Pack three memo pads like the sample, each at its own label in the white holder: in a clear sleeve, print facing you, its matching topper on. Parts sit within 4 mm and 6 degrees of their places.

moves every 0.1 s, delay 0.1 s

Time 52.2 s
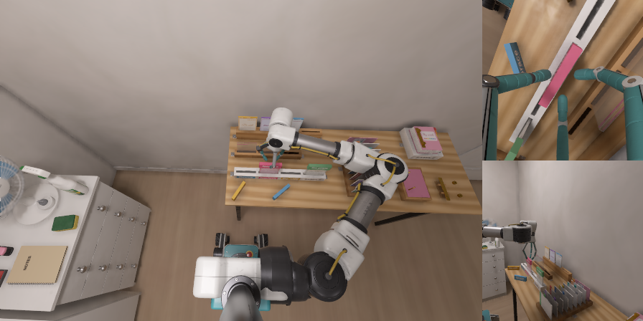C565 R533725357500600491503509600035t500476700i521512700m479512700e610655314

R501487548t500502500i499499500m502499500
R501494556502500500500t500502499i498499499m503499499
R502501556503500499500t500506499i493496498m507496498
R501506549t500501500i498499500m502499500e480502514
R501511538t500498501i502501501m497501501e482503512
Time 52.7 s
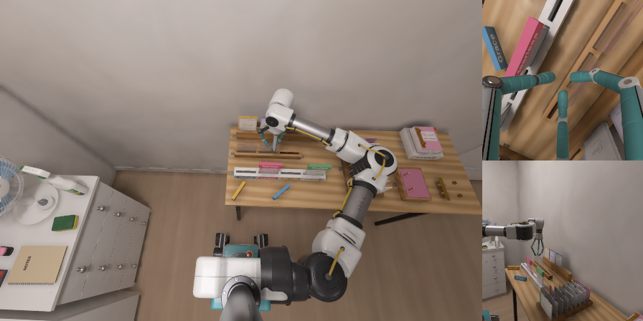C565 R534723378500600493503507600020t500483699i514508698m487508698e601654321

R500513524502500500500
R500512513
hold
R500503501
R499500499
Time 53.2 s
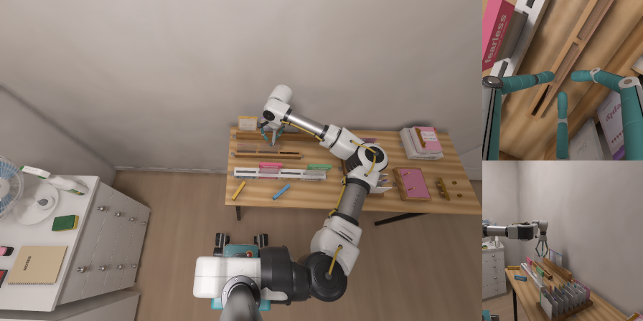C565 R534728385499600494503506600028t500480700i518510699m482510699e598656323

hold
hold
R499506499
R498513499
R498521499
R498523499
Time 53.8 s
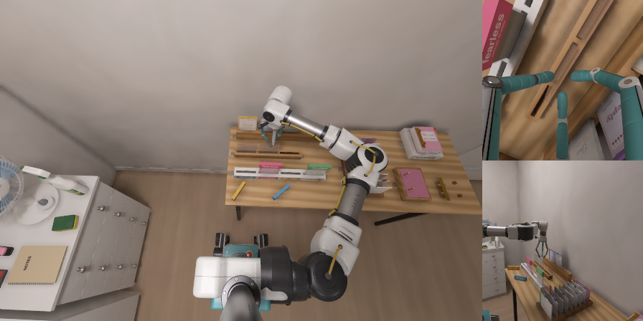C565 R534731385499600495503506600028t500480700i518510699m482510699e598658323

R499521499
R499517498
hold
R499505499
hold
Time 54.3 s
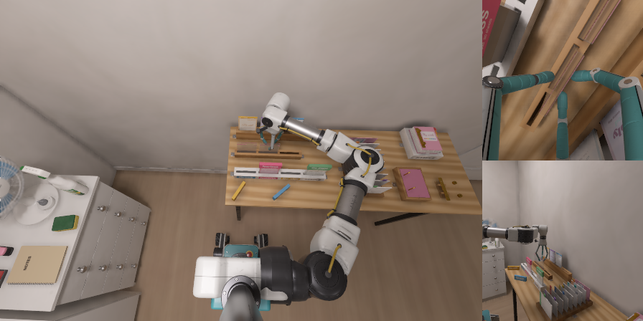C565 R534738385500600494503506600028t500480700i518510699m482510699e598661323

Rt500503500i498499500m502499500
Rt500509500i493496500m507496500
Rt500501500i499500500m502499500
R499498499t500505498i493496498m507496498
Rt500510497i488493496m513493496
